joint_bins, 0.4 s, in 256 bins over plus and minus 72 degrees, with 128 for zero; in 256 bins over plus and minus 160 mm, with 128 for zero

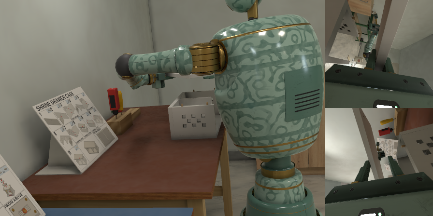R joints 55 25 -19 66 144 -89 43, 622 -147 1041, 17 98 -1, -1 -1 -100, 50. L joints 99 38 -110 75 -144 -65 -5, 578 63 1069, 0 -100 -1, 0 -1 100, 17. Torso joints 292. Base. Camera -1016 1014 1297, 86 -47 -21, -49 -86 -11

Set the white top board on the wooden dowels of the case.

142 119 121 113 137 113 132 115 128 128 128 128 128 128 128 0 128 128 128 128
